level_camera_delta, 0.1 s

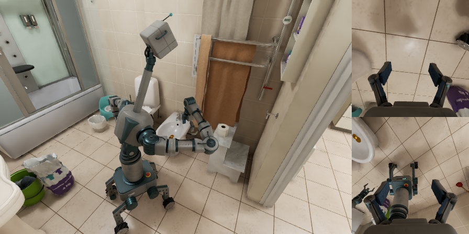R 98 789 979, 0 100 0, 49 1 -87, 96. L -527 1311 1267, 6 100 -2, -37 0 -93, 87. Base. Camera 1621, 1 58 82, 100 -1 0

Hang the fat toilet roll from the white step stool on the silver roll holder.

R499500500500500500500 L500500500500500500500 B505480495
